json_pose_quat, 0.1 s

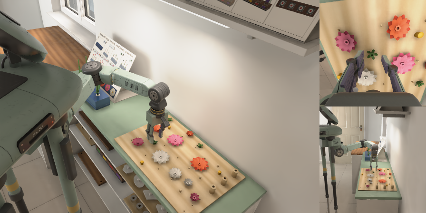R 496 -344 57, 0 0 -100, 75 -66 0, 45. Base. Camera -362 -563 878, 78 19 -59, 29 -95 7
{"arm": {"position": [0.496, -0.344, 0.057], "rotation": [0.002, 0.911, 0.413, 0.000], "gripper": 0.045}, "base": [0.000, 0.000, 0.000]}

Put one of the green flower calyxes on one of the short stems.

{"arm": {"position": [0.496, -0.343, 0.051], "rotation": [0.002, 0.910, 0.414, -0.001]}}
